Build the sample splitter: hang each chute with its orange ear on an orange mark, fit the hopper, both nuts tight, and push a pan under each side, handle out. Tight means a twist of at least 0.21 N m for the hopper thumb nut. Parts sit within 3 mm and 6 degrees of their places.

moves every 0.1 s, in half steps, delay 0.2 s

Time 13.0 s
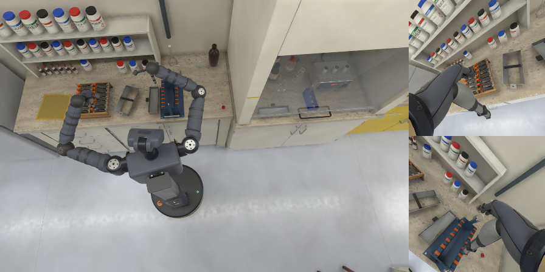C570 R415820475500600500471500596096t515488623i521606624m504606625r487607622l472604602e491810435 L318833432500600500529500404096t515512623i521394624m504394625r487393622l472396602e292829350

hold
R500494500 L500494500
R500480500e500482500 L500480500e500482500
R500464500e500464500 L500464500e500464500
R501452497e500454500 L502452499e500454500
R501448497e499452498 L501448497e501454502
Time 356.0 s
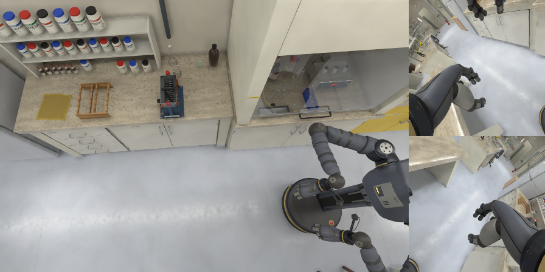C570 R635828284500600500403500476044t515517624i524576625m506576625r490540566l479539560e659801367 L659846239500600500596500473044t515483624i524424625m507424625r490460566l479461560e721813160

B500500429
R501500502 L501498502 B500500424
B499500421
B499500419
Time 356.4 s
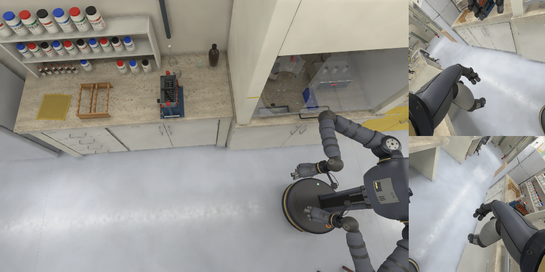C570 R636828307500600500400500492044t515517624i524576625m506576625r490540566l479539560e676802386 L652846258500600500590500457044t515483624i524424625m507424625r490460566l479461560e698813171

B500500418
B500500419
B500500421
B500500424
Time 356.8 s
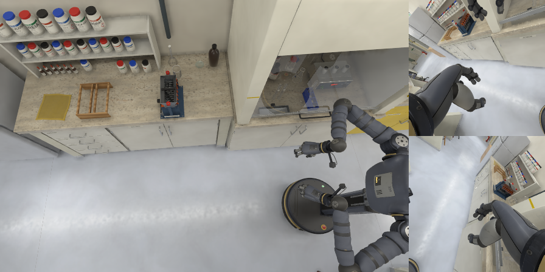C570 R645829338500600500401500516044t515517624i524576625m506576625r490540566l479539560e703802405 L649846287500600500577500437044t515483624i524424625m507424625r490460566l479461560e672813192

L502500499 B500500429
B500500436
B500500443
B500500450
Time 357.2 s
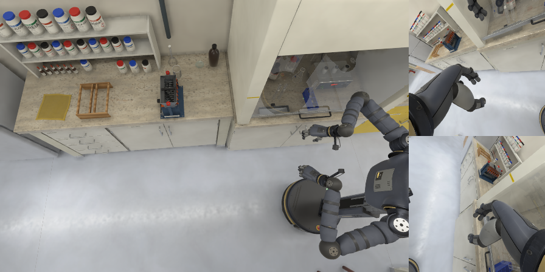C570 R661829367500600500408500540044t515517624i524576625m506576625r490540566l479539560e731802417 L653846317500600500559500419044t515483624i524424625m507424625r490460566l479461560e653813216

L498500496 B500500459
B500500470
R498500496 L498500496 B499500480
B499500490
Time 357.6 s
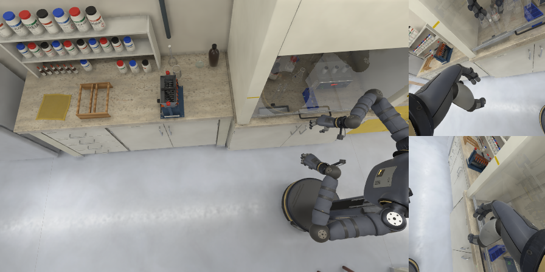C570 R674829382500600500415500553044t515517624i524576625m506576625r490540566l479539560e751802421 L658846332500600500547500412044t515483624i524424625m507424625r490460566l479461560e644813234

R498498495
R498498496
L499500498
hold
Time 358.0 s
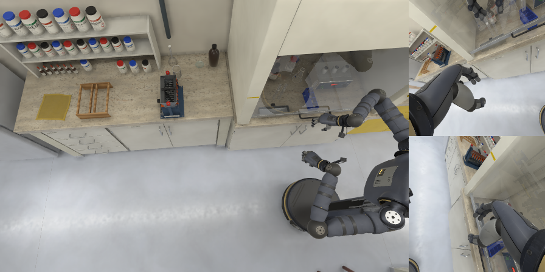C570 R676828383500600500416500555044t515517624i524576625m506576625r490540566l479539560e756802421 L659846335500600500545500411044t515483624i524424625m507424625r490460566l479461560e642813238

hold
hold
hold
hold
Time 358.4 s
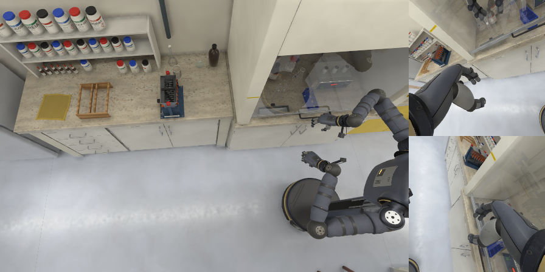C570 R676828383500600500416500555044t515517624i524576625m506576625r490540566l479539560e756802421 L659846335500600500545500411044t515483624i524424625m507424625r490460566l479461560e642813238

R500508496501500502500
R503518492502500504500
R509534485506500508500
R512550477508500512500
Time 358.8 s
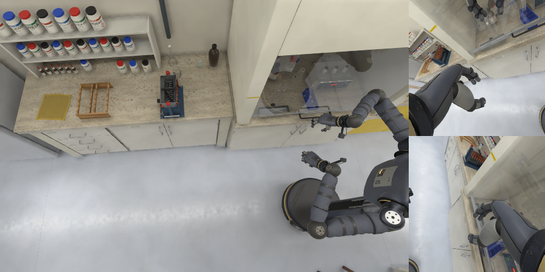C570 R676830383499600500416499555044t515517624i524576625m506576625r490540566l479539560e756802421 L659846335500600500545500411044t515483624i524424625m507424625r490460566l479461560e642813238

R514570467512500517500
R516584462514500520500
R516590458514500522500
R516590458514500520500e494558487
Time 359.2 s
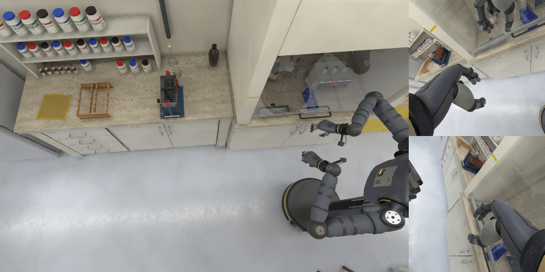C570 R678839379491599506417489555044t515517624i524576625m506576625r490540566l479539560e757808421 L659846335500600500545500411044t515483624i524424625m507424625r490460566l479461560e642813238

R514576463513500518500e491550484
R511560471509500516500e493544485
R509540481507500510500
R506524489504500505500
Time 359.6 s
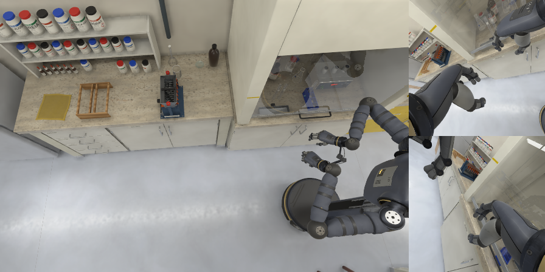C570 R680858371476596516420472553044t515517624i524576625m506576625r490540566l479539560e756820418 L659846335500600500545500411044t515483624i524424625m507424625r490460566l479461560e642813238

R503510497
R500504500
hold
hold
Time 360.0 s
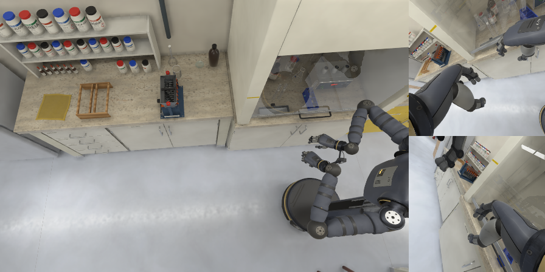C570 R681864368472594519421466552044t515517624i524576625m506576625r490540566l479539560e755825416 L659846335500600500545500411044t515483624i524424625m507424625r490460566l479461560e642813238

hold
B501500495
B502500487
B503500477
B503500468
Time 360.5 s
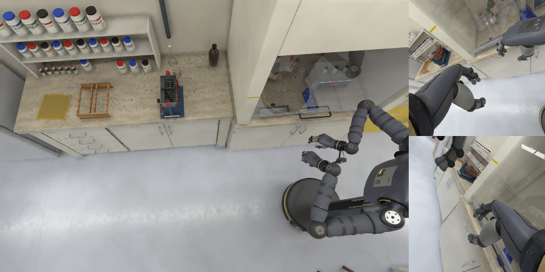C570 R682864369472594519422466552044t515517624i524576625m506576625r490540566l479539560e755825416 L659846335500600500544500410044t515483624i524424625m507424625r490460566l479461560e642813238

R502500504 L502500504 B505500460
B506500452
L502500504 B507500445
R501500502 B507500437
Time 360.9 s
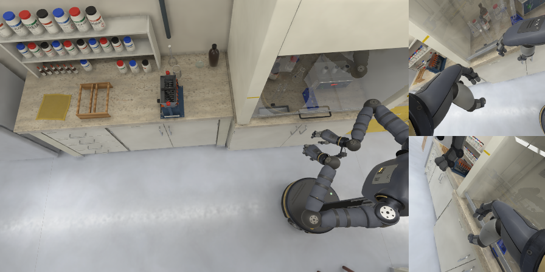C570 R689864378474594522427466560044t515517624i524576625m506576625r490540566l479539560e766825418 L663846347500600500535500406044t515483624i524424625m507424625r490460566l479461560e637813251

B508499432
R503500501 B509499427
B510499423
B510499420
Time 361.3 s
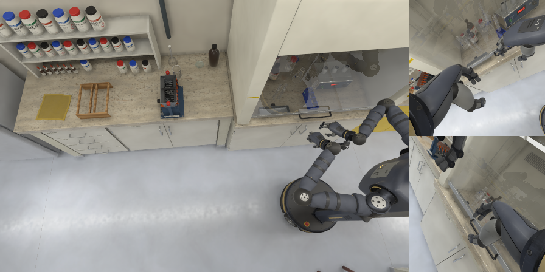C570 R705864394479594526440466573044t515517624i524576625m506576625r490540566l479539560e787825418 L674846368500600500517500401044t515483624i524424625m507424625r490460566l479461560e630813277

B510499418
B510499417
R502500499501500502500 B510499417
B510499418
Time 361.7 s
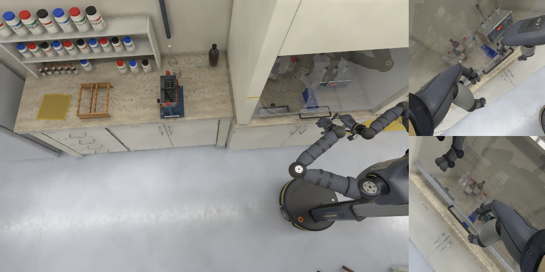C570 R729864408486594531459466585044t515517624i524576625m506576625r490540566l479539560e814825413 L693846391500600500493500400044t515483624i524424625m507424625r490460566l479461560e628813313

B510499420
B510499424
B509499428
B508499433
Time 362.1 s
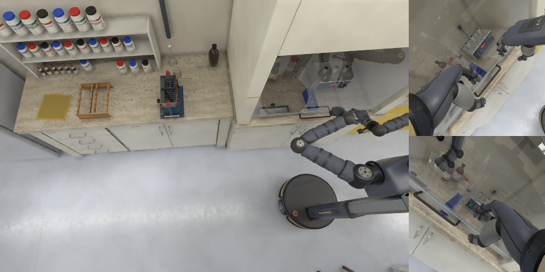C570 R757864417493594534481466592044t515517624i524576625m506576625r490540566l479539560e841826400 L717846409500600500469500405044t515483624i524424625m507424625r490460566l479461560e636813349

R499498498 B507499439
B507499446
B506499454
R497500499 B504500462
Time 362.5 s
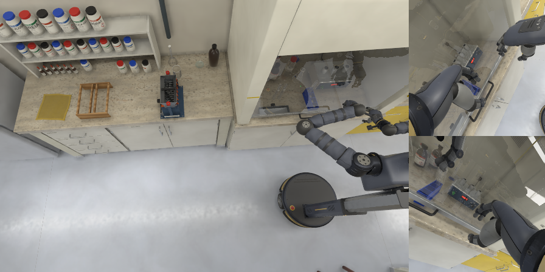C570 R779864419499594534499466594044t515517624i524576625m506576625r490540566l479539560e859826386 L739846419500600500451500413044t515483624i524424625m507424625r490460566l479461560e648813377

L497500499 B503500470
B502500478
R497498499 B502500488
L497500499
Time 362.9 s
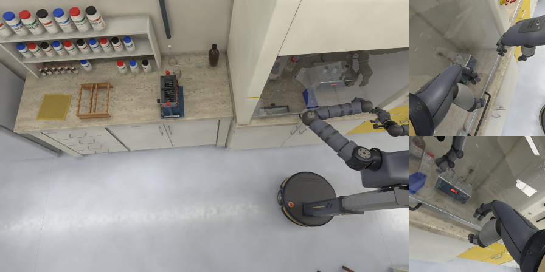C570 R792864418503594534509466593044t515517624i524576625m506576625r490540566l479539560e868826376 L752846422500600500442500419044t515483624i524424625m507424625r490460566l479461560e658813391

hold
hold
hold
hold
